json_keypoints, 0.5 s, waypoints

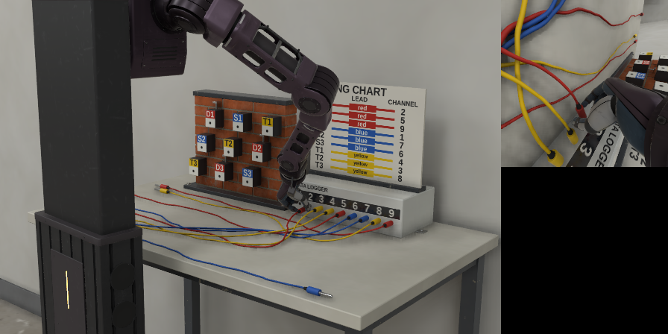R 485 -90 35, 66 -18 -73, -9 95 -31, 13, tips 13 22 104, 12 58 105, 6 37 59, -8 35 53, -18 33 48. Base. Camera -913 -1335 561, 68 70 -22, 72 -70 0
{"arm": {"points": [405.5, -68.3, 122.5, 486.4, -105.5, 40.4, 483.5, -74.5, 30.1], "thumb": [13.1, 21.9, 104.2], "index": [12.2, 58.0, 105.5], "middle": [5.6, 36.7, 59.1], "ring": [-8.2, 35.1, 52.7], "little": [-17.7, 32.9, 48.1]}, "base": [0.0, 0.0, 0.000]}

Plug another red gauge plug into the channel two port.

{"arm": {"points": [401.5, -68.8, 122.6, 482.4, -102.4, 39.5, 479.8, -76.8, 31.1], "thumb": [12.8, 26.6, 104.4], "index": [13.3, 51.2, 105.6], "middle": [5.7, 36.1, 62.5], "ring": [-8.1, 33.8, 55.8], "little": [-18.2, 32.4, 49.7]}, "base": [0.1, 0.0, 0.000]}
